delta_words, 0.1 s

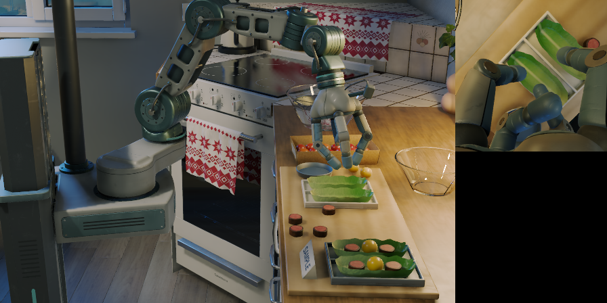R 252 485 1319, 17 93 -32, -98 19 2, 20, tips 0 -22 157, 58 0 157, 0 17 159, 23 0 98. Base. Camera 566, 0 33 94, 100 0 0

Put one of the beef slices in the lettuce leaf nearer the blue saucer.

R up 1 away 1 tipaway 0 close 1t500500500i500500500m500500499r500500500 B500500500
